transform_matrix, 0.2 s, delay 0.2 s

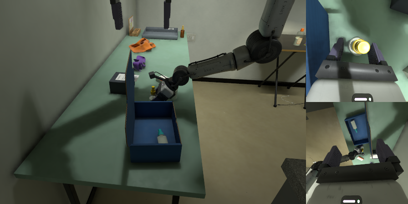R 442 65 1260, 1 6 -100, 63 -77 -4, 94. L 174 -128 846, 39 -52 -76, -80 -60 0, 66. Base. Camera 766 390 1355, -62 -55 -56, -67 74 1
right matrix: 0.774 0.634 0.007 0.442 0.632 -0.773 0.057 0.065 0.042 -0.040 -0.998 1.260; gripper: 0.094
left matrix: 0.456 -0.800 0.390 0.174 -0.606 -0.600 -0.523 -0.128 0.652 0.002 -0.758 0.846; gripper: 0.066
base: 0.000 0.000 0.000

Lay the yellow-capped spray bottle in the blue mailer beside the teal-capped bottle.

right matrix: 0.774 0.634 0.007 0.442 0.632 -0.773 0.058 0.065 0.042 -0.040 -0.998 1.260
left matrix: 0.455 -0.801 0.390 0.174 -0.607 -0.599 -0.522 -0.128 0.651 0.001 -0.759 0.846; gripper: 0.035
